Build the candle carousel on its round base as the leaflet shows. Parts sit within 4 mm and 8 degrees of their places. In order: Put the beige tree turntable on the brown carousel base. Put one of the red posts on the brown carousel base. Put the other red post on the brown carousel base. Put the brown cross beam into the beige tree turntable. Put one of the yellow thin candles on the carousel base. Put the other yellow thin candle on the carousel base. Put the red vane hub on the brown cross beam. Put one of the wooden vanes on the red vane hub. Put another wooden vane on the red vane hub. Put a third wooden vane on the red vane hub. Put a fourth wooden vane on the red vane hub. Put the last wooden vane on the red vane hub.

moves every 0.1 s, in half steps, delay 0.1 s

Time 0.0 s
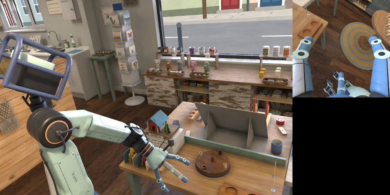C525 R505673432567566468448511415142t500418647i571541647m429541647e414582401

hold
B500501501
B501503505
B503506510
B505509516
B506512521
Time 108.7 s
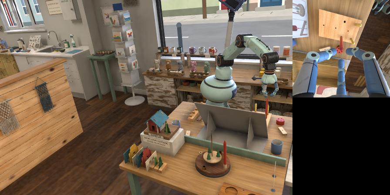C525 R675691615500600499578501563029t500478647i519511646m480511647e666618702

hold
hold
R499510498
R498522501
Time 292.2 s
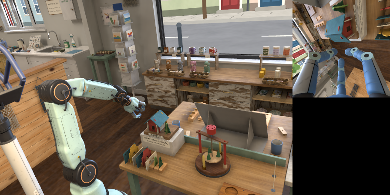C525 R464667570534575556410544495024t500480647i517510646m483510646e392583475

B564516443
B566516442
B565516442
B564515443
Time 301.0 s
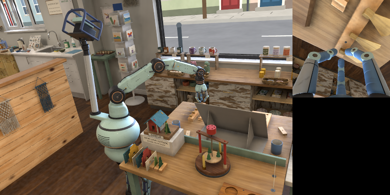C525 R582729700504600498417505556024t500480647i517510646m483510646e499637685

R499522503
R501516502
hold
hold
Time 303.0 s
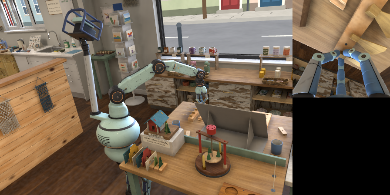C525 R582733700504600498417505556010t500488647i513507646m488506646e500639686

R503484497
R501476497501502502500
R500468500t500502499i494497497m506498497
R499462498
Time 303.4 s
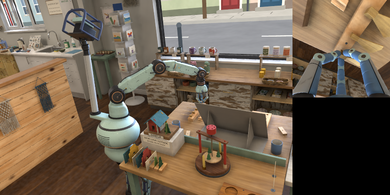C525 R582730699502600500417502556009t500490646i512507646m488506646e500640685

R496452486500504500500m507499497
R490440472500510500500
R482430453500516500500i493498497
R474424437501520502500i493499497
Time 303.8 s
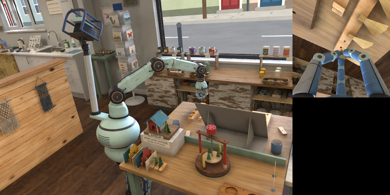C525 R581719696502600500419502559009t500490646i513506646m489506646e498633683

R469424424501524502500t500501499
R466428419501526502500m506499497
R464430415498528501500
R464434413498530501500
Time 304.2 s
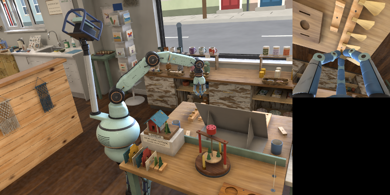C525 R575703681502600501431501572009t500490646i512507646m489507646e490619675

R462438410499532503500t500501500m506499498
R463442407499534503500
R462446405499536503500
R460448406498536501500m507499497
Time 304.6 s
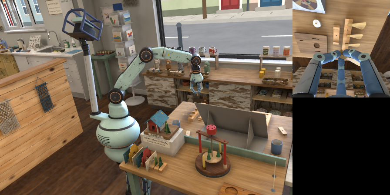C525 R567689661502600500450501587009t500490646i512507646m488507646e481608667

R460450404498538501500
R459452402501538502500
R461456401501538502500i493499497
R460460400498538501500
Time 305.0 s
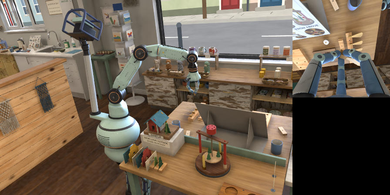C525 R559679642502600499473501596009t500490646i512507646m488507646e474602659

R460462400498536501500
R458464400499536503500
R459466398499536503500
R459468398498536501500t501500500
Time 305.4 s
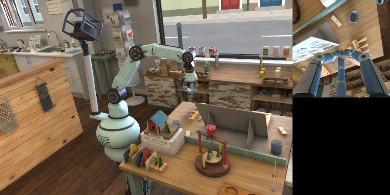C525 R549669617501600500505500600009t500490646i512507646m488507646e469599651

R458472396498534501500
R456476397498532501500
R457478394498530501500
R457480394498528501500
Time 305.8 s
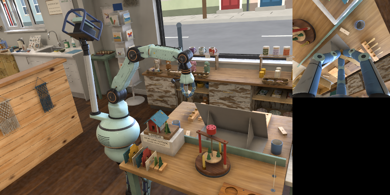C525 R540663594501600499531501595009t500490646i512507646m488507646e467599642

R458486396500526500500
R457488399500524500500
R462492410498518501500
R469496426498514501500
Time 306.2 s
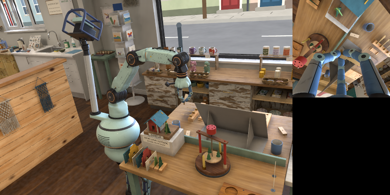C525 R530659572500600499549500587009t500490646i512507646m488507646e466603630

R479500448498510501500
R488502468
R495500485
R498500496
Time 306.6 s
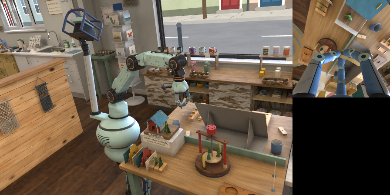C525 R526659560500600499555501583009t500490646i512507646m488507646e466607622

hold
hold
hold
B497501503
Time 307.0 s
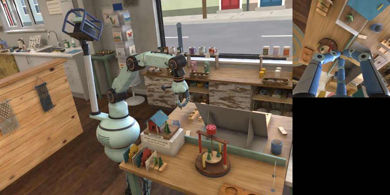C525 R525659559500600498555502583009t500490646i512507646m488507646e466608622

B491503507
B485506512
B480509517
B474511523
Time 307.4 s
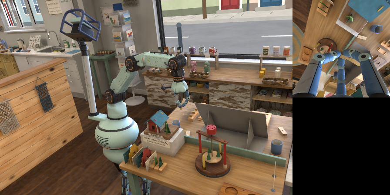C525 R524659559500600498553502585009t500490646i512507646m488507646e464608621

B469512527
B464514531
B458516536
B453518540
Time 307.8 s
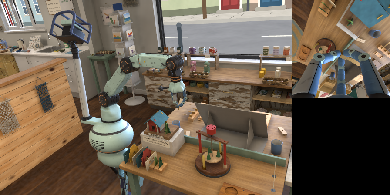C525 R521659560500600498547502588009t500490646i512507646m488507646e456608616

R497500497502502499500 B449519543
B446520546
B443521550
B440522552
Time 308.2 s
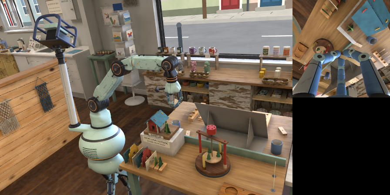C525 R515659560500600499536501593009t500490646i512507646m488507646e443608607

B436523554
B435523555
B433524557
B432525559
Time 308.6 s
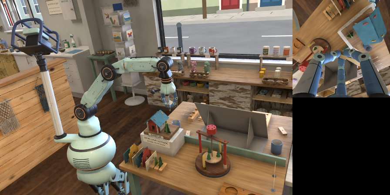C525 R509659559501600499520501598009t500490646i512507646m488507646e430608594

B432525559
B432524558
B432524558
B433524557
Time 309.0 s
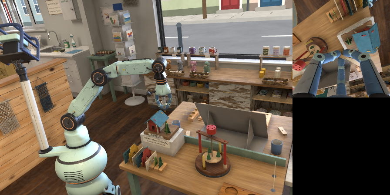C525 R501659557501600499500501600009t500490646i512507646m488507646e418608578

B435524555
B437523554
B440522552
B443521549
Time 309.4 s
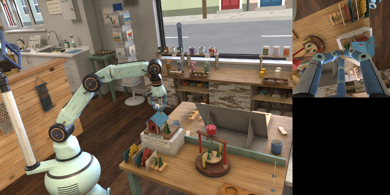C525 R494659553501600499483501599009t500490646i512507646m488507646e409608560

B446520546
B450519542
B455517539
B460515535
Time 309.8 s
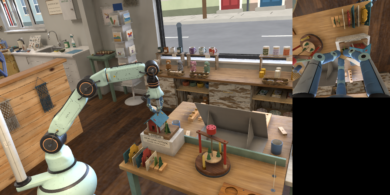C525 R490659550501600499470501595009t500490646i512507646m488507646e404608545

B465514530
B470512526
B475510522
B481507516
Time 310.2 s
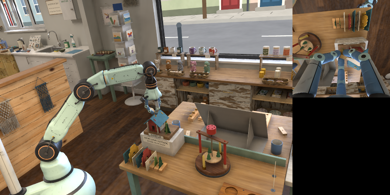C525 R487659548501600499461501592009t500490646i512507646m488507646e402608534

B487505511
B494503506
hold
hold
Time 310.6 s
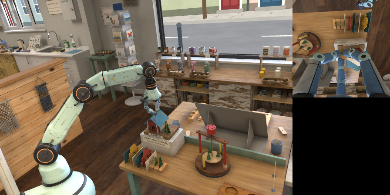C525 R487659547501600500459501591009t500490646i512507646m488507646e402608530

hold
hold
hold
hold
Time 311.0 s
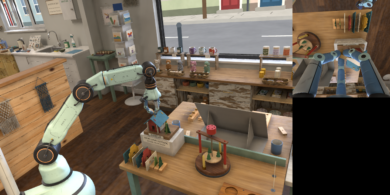C525 R487659547501600499459501591009t500490646i512507646m488507646e402608530

hold
B498499501
B493497503
B485494506
B476491510
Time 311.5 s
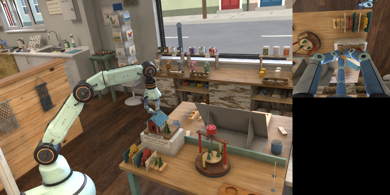C525 R487659547501600499459501591009t500490646i512507646m488507646e403608529

B467488513
B459485516
B453482519
B447480522
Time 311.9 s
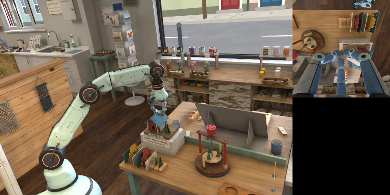C525 R496659542501600499455501589009t500490646i512507646m488507646e412608522

B443478523
B440477525
B438476526
B436475526
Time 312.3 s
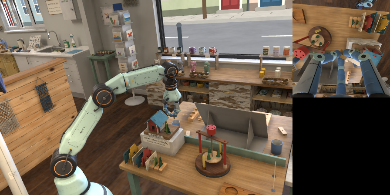C525 R513659535501600500449501586009t500490646i512507646m488507646e430608508

B436475526
B437475526
B440477525
B444478523
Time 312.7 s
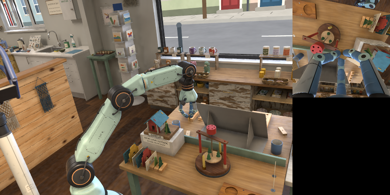C525 R535659527501600500441501581009t500490646i512507646m488507646e452608495

B448480521
B453482519
B459485517
B467487514
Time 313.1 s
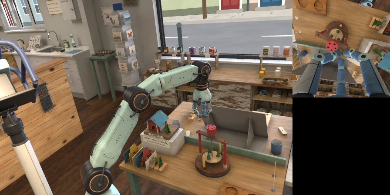C525 R549659524501600500437501578009t500490646i512507646m488507646e471608485

B475490510
B484494507
B492498503
hold
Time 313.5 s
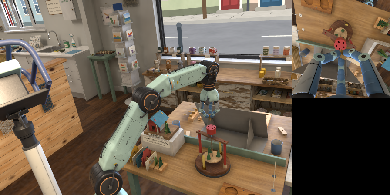C525 R558659522501600500434501575009t500490646i512507646m488507646e481608481

hold
hold
hold
hold
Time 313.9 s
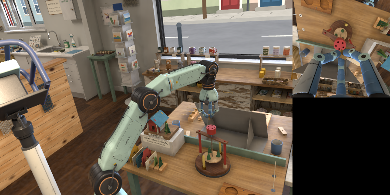C525 R557659522501600500434501575009t500490646i512507646m488507646e481608481

hold
hold
R498510505503500501500
R498522510
R498532514505498502500
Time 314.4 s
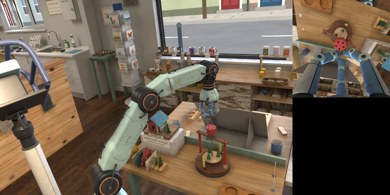C525 R557660522501600500434500575009t500490646i512507646m488507646e481608481

R497538517508496503500
R498536510
R500526504503500501500
R500512500
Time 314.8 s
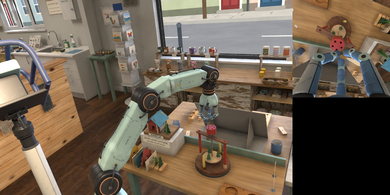C525 R557667525499600504433496574009t500490646i512507646m488507646e481608481

R499504498
hold
hold
hold
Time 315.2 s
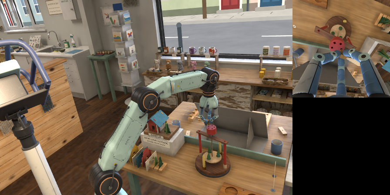C525 R557669525499600505433496574009t500490646i512507646m488507646e481608481

R501504502
R501508502502498499500
R500510500
R500508500500500500500
R500510500
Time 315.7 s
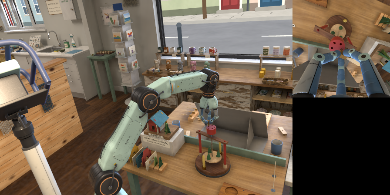C525 R557670525499600506433495574009t500490646i512507646m488507646e481607481

R500510500
R500510500
R500510500
R500510500
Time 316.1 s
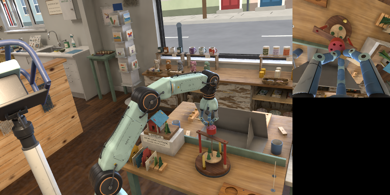C525 R557672525499600505433495574009t500490646i512507646m488507646e481608481

R500508500
hold
hold
hold
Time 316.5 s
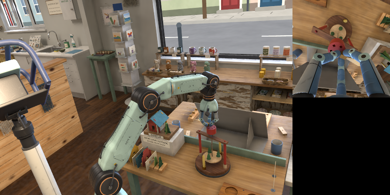C525 R557674525499600505433495574009t500490646i512507646m488507646e481608481

Ri496499499m503500499
Ri499500500m501500500
Rt500498500i502501500m498501500
Rt500496500i503502500m497502500
Rt500496500
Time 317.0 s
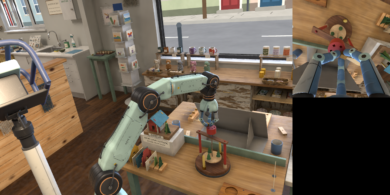C525 R557674525499600505433495574012t500489646i514508647m487507646e481608481

Rt500496500
Rt500497500i500500499
Ri499500499
hold
hold
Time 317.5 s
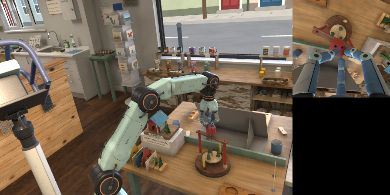C525 R557674525499600505433495574018t500483646i515509646m485509646e481608481

R500486500
R498470501500498500500t500497500i503501500m498501500
R492454506504494498500
R478446514508486494500
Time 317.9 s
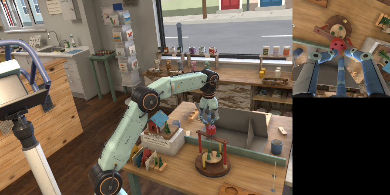C525 R556670526499600506432495573020t500482646i516509646m484509646e481608481

R453454532513476490500
R428468550515468485500
R415484560519460478500
R408498565524452474500
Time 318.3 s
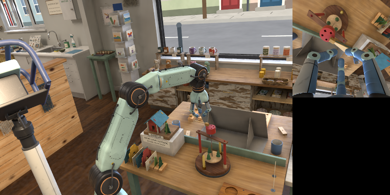C525 R545661534506599516418496558023t500480646i518510646m483510646e470599479

R406508564522448471500
R406514564522448466500
R405518566521450462500
R407518566518452461500
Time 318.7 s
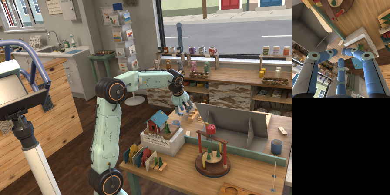C525 R525663549519591537403511523023t500480646i518510646m483510646e449589474

R409520562514456463500
R415522560512462464500
R427520552509472472500
R439518545506480480500
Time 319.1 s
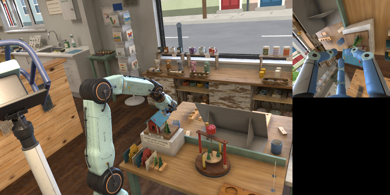C525 R508667561529581551406535498023t500480646i518510646m483510646e435586469

R457512532503488488500
R472508521504494494500
R487504510
R495500502500498500500
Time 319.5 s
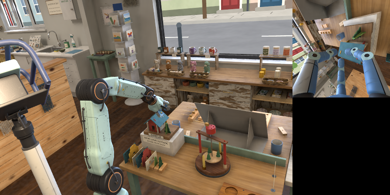C525 R497669569532576557411545490023t500480646i518510646m483510646e431585469

hold
hold
hold
B504502497
B510504492
